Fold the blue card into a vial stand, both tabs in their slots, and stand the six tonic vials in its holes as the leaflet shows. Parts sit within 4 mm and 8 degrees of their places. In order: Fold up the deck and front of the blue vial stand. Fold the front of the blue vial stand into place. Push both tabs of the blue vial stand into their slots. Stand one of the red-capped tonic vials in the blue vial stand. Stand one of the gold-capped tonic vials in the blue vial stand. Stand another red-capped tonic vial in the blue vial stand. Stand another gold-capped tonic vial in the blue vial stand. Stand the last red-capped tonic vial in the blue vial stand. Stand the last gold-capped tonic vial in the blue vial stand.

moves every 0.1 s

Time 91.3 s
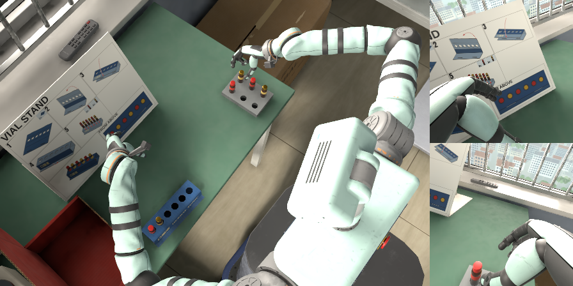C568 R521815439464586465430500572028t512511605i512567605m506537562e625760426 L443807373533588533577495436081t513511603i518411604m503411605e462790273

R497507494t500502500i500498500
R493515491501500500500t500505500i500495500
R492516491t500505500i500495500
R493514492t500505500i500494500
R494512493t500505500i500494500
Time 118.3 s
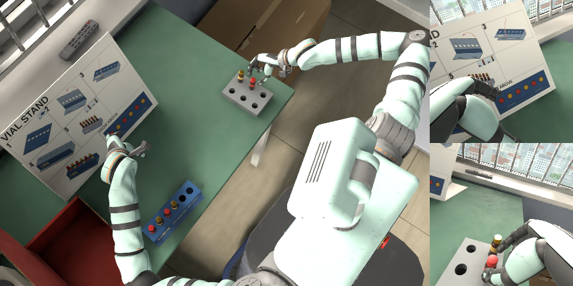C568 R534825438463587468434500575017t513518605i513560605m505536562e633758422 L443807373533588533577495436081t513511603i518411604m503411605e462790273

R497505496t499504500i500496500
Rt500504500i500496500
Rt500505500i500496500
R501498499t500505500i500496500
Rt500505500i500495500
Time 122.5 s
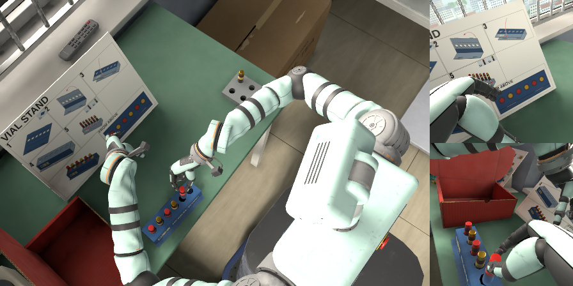C568 R479816343499587451400501503004t513528604i513551605m505538553e561785410 L443807372534588533577495436081t513511603i518411604m503411605e462790273

hold
hold
hold
hold
hold
R502499501
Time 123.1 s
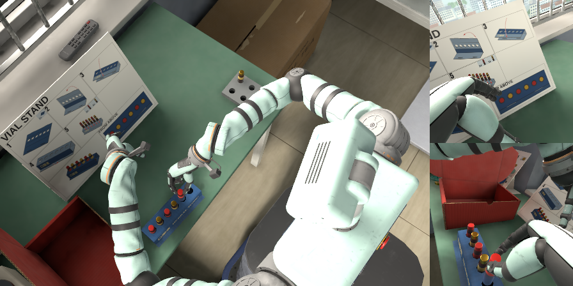C568 R479816342499587451400500502004t513528604i513551605m505538553e561785410 L443807372534588533577495436081t513511603i518411604m503411605e462790273

hold
hold
hold
R501500500
R501502500
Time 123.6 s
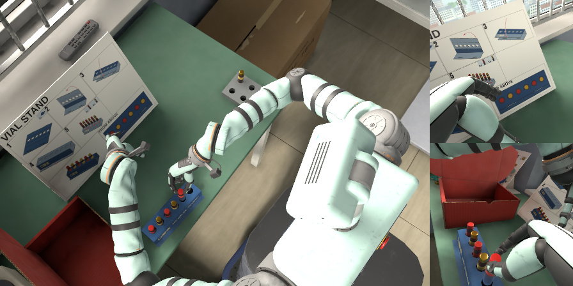C568 R479816343499587451400500502004t513528604i513551605m505538553e561786410 L443807372534588533577495436081t513511603i518411604m503411605e462790273

R502503500
R502504500
R501504500
R501504500
R501504500
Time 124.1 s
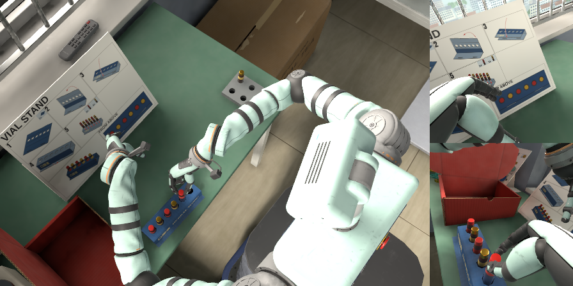C568 R479819343499587451400500502004t513528604i513551605m505538553e562787409 L443807372534588533577495436081t513511603i518411604m503411605e462790273

R501504500
R501504500
R501504499
R501504499
R501504499
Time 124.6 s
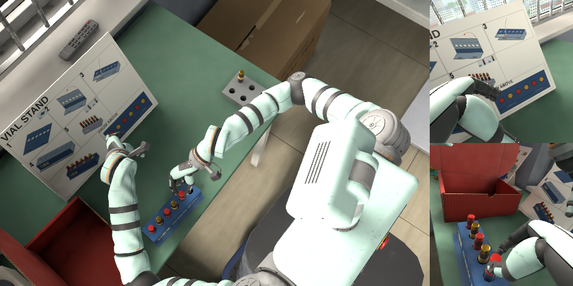C568 R479823343499587451400500502004t513528604i513551605m505538553e563789409 L443807372534588533577495436081t513511603i518411604m503411605e462790273

R501504500
R501504500
R501504500
R501504500
R501504499
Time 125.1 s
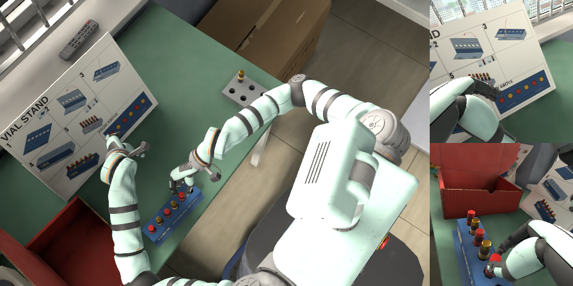C568 R479826343499587451400500502004t513528604i513551605m505538553e563790408 L443807372534588533577495436081t513511603i518411604m503411605e462790273

R501504499
R501503500
hold
hold
Rt501509497i501491497
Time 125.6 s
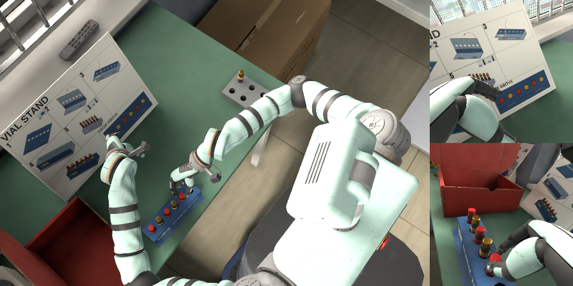C568 R479827343499587451400500502004t514528604i513551605m505538553e563791407 L443807372534588533577495436081t513511603i518411604m503411605e462790273

Rt500503499i500497499
Rt500499500i500501500
Rt500499500i500501500
Rt500498500i500502500
Rt500498500i500502500
Rt500494500i500506500m500500501
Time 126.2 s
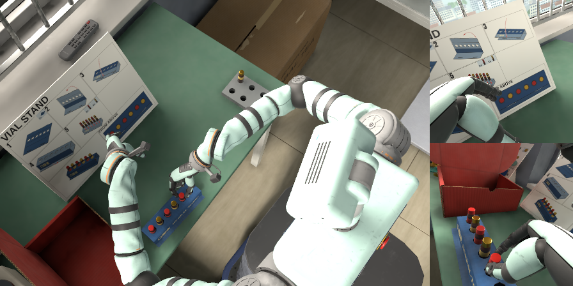C568 R479827343499587451400500502008t513525605i513553605m505538553e563791407 L443807373534588533577495436081t513511603i518411604m503411605e462790273

Rt500489500i500511500m500500502
Rt500487500i500512500m500498506
Ri500509500m500499507
Rm500499506
Rm500500504
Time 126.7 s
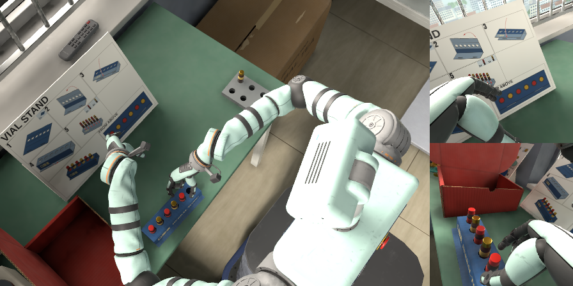C568 R479827343499587451400500502027t513512605i513566605m505536560e563791407 L443807372534588533577495436081t513511603i518411604m503411605e462790273

hold
hold
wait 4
R501497499
R501487499
R502477501
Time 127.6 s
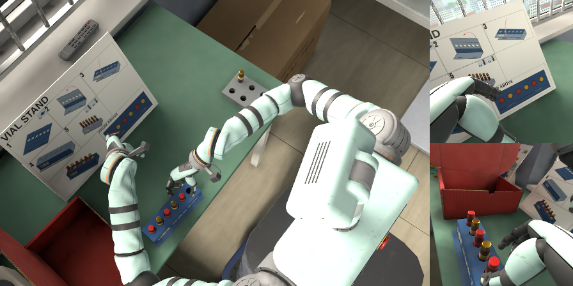C568 R479824343499587451400500502028t513511605i513567605m505536562e563790408 L443807372534588533577495436081t513511603i518411604m503411605e462790273

R506472511500502500500
R511472522501505500500
R517477534501507499500
R520484543501508499500
R521490547501510499500
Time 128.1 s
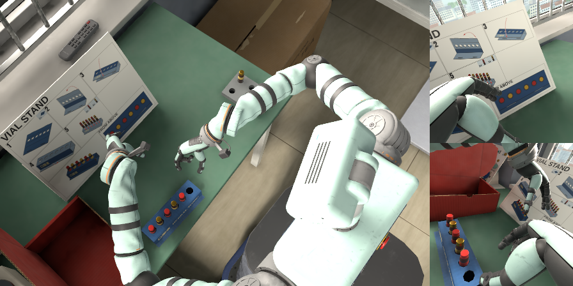C568 R485813358495588452401501512028t513511605i513567605m505536562e572782418 L443807372534588533577495436081t513511603i518411604m503411605e462790273

R520494548501511499500
R521497548501511500500
R523499547501510500500
R526501546501510500500
R526501545501510500500
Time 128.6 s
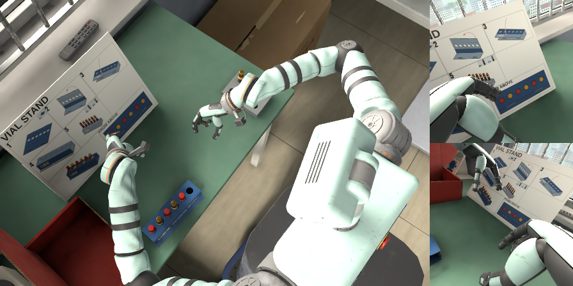C568 R497812387485588456406500534028t513511605i513567605m505536562e593776426 L443807373534588533577495436081t513511603i518411604m503411605e462790273

R526500545500509500500
R527500545500509500500
R527500545500510500500
R527500545500510500500
R527501544500510501500
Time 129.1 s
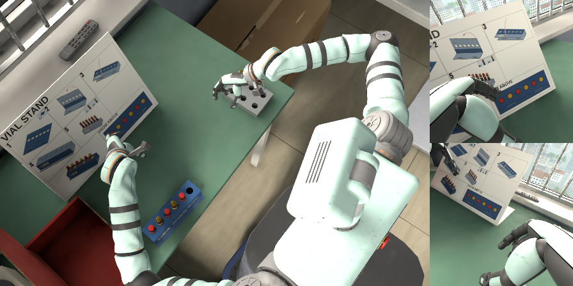C568 R511813414476588459414500550028t513511605i513567605m505536562e613767428 L443807373534588533577495436081t513511603i518411604m503411605e462790273

R527501544500511501500
R527501545500511500500
R527501545499511500500
R526501543499511501500
R524502541500511501500
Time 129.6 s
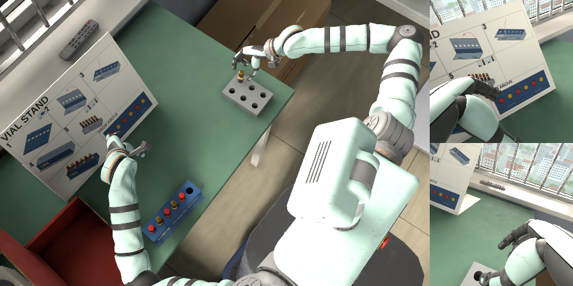C568 R524814439467587464426500567028t513511605i513567605m505536562e626758426 L443807373534588533577495436081t513511603i518411604m503411605e462790273

R520503534500510501500
R515503524500508501500
R508502512500505500500
hold
hold
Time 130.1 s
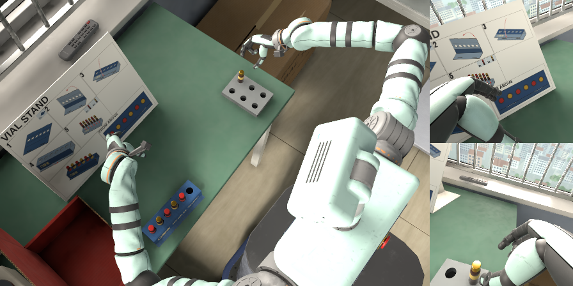C568 R529816449462586467433500574028t513511605i513567605m505536562e629756425 L443807373533588533577495436081t513511603i518411604m503411605e462790273

hold
hold
hold
R499498498
R499498497
hold
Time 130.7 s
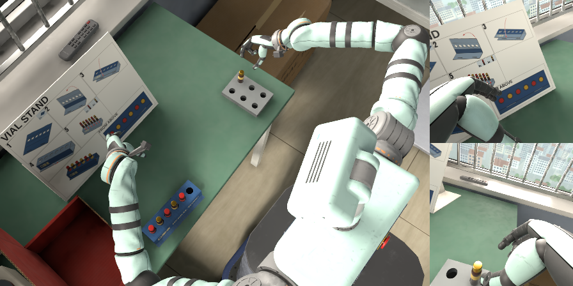C568 R529816448463587467433500574028t513511605i513567605m505536562e629756425 L443807373533588533577495436081t513511603i518411604m503411605e462790273

hold
hold
R496506496t500506500i500495500
R492514492
R492516492t499505500
R493514493t499505500i499495500e492512501
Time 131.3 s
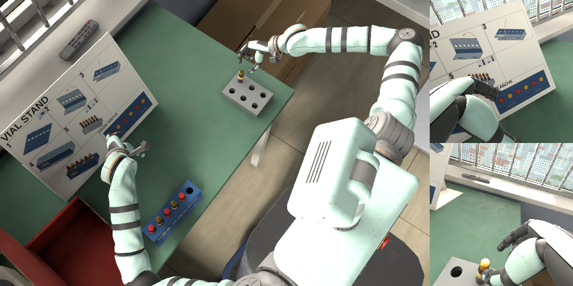C568 R526821446463587467433500574021t513516605i513563605m505536562e627761425 L443807373533588533577495436081t513511603i518411604m503411605e462790273

R494512493i500495500
R495509494t500504500i500495500
R498505496t500505500i500495500
Rt500505500i500495500
Rt500505500i500495500
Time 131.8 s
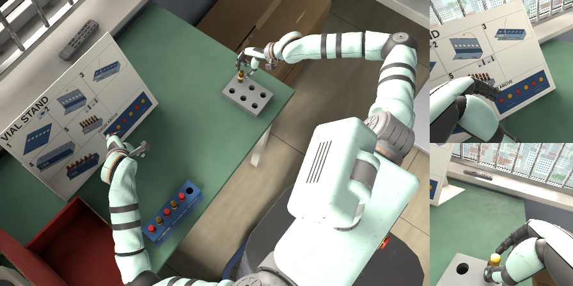C568 R524826444463587467433500574011t513522605i513556605m505536562e625765425 L443807373533588533577495436081t513511603i518411604m503411605e462790273

Rt500505500i500494500
Rt500505500i501494500
Rt500505500i501494500
Rt500503499i500497499
Rt501508497i501492497m500500499
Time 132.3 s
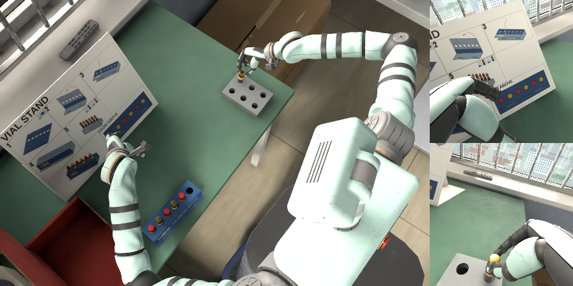C568 R524825444463587467433500574005t513526605i513551606m505536562e625765425 L443807373533588533577495436081t513511603i518411604m503411605e462790273

Rt501512495i502488495m500500497
Rt501513496
R500497498t501513496i502488496m500500497
R500488498m500500497
R500477498
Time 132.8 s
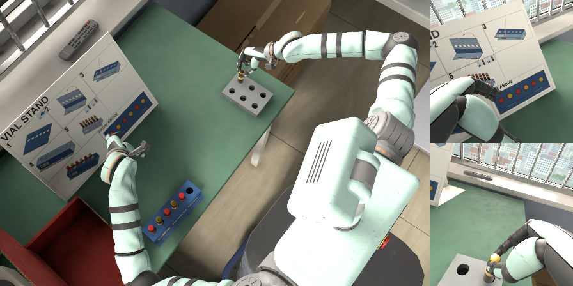C568 R524824444463587467433499574003t513527604i513550605m506536558e625764425 L443807373533588533577495436081t513511603i518411604m503411605e462790273

R496472490499496500500m500500497
R492474480499492501500
R486485467499490501500
R483497456499489501500m500500498
R481501451499489501500
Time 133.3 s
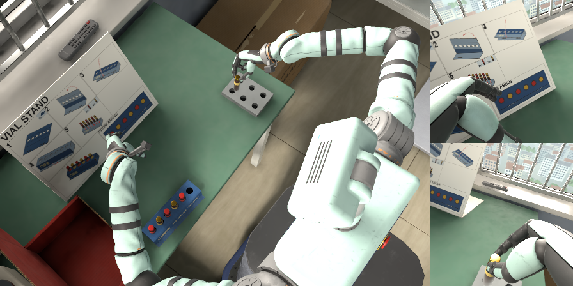C568 R519815431467586461423500564003t513527604i513550606m506536555e623761426 L443807373533588533577495436081t513511603i518411604m503411605e462790273

R479501450499489501500
R478501450500490501500m500501499
R478500451500490501500
R478499451500490500500
R478498451500490500500
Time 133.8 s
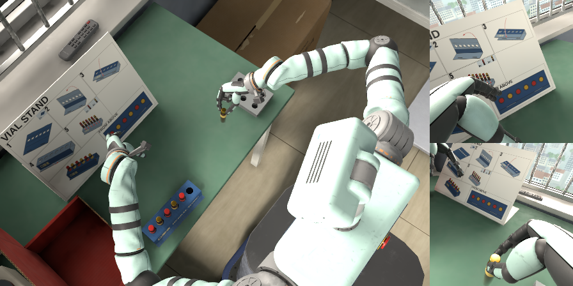C568 R508816403474585455412499548004t513527604i513550606m506537553e612772426 L443807373533588533577495436081t513511603i518411604m503411605e462790273

R478497452500490500500
R478496452500489500500
R478496452500489500500
R477496452500489499500
R477496452500488499500
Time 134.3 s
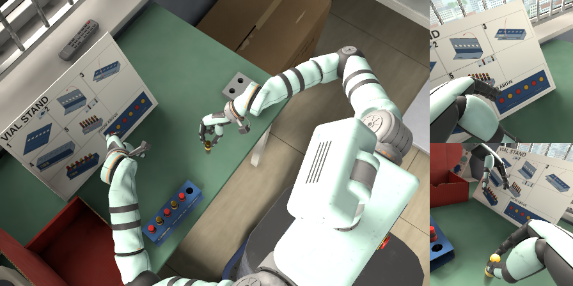C568 R496815376485586451404500529004t513527604i513550606m506537553e592781424 L443807373533588533577495436081t513511603i518411604m503411605e462790273

R477496452501488500500
R478497453501488500500
R479498455500488499500
R483499464500489499500
R488500474500492500500
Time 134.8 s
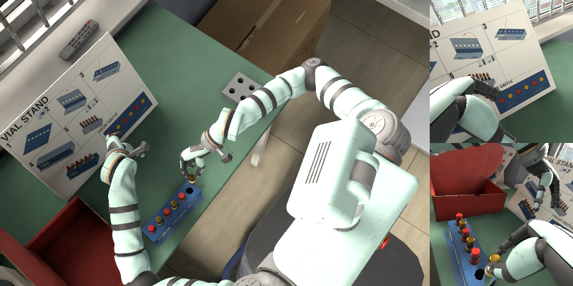C568 R486815352498586450400502507004t513527604i513550606m506537553e570784416 L443807372534588533577495436081t513511603i518411604m503411605e462790273

R494500486500495500500
hold
hold
hold
hold
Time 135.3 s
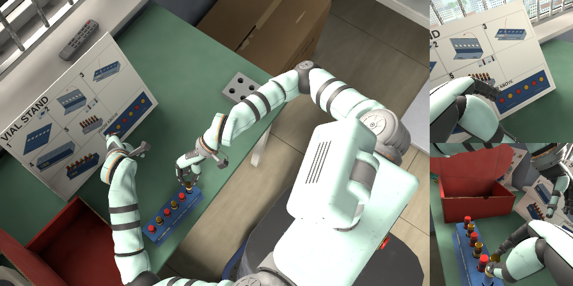C568 R484815349500586450400502502004t513527604i513550606m506537553e567784414 L443807372534588533577495436081t513511603i518411604m503411605e462790273

hold
R501499500
R502499501
R502499501
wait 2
R500500500
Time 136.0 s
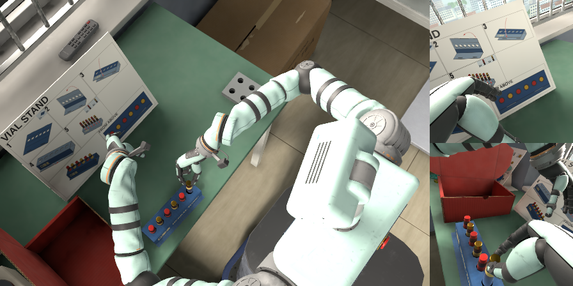C568 R484816349500586450400502503004t513527604i513550606m506537553e567784415 L443807373534588533577495436081t513511603i518411604m503411605e462790273

R499502500
R499503499
R500504499
R501504500
R501504500
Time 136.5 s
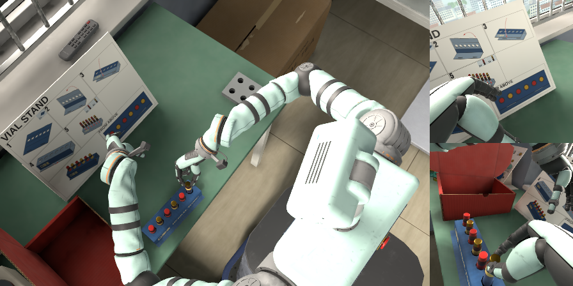C568 R483818349500586450400502503004t513527604i513550606m506537553e567785414 L443807373534588533577495436081t513511603i518411604m503411605e462790273

R501504499
R501504499t502512496
R501504499
R501504500
R501504500
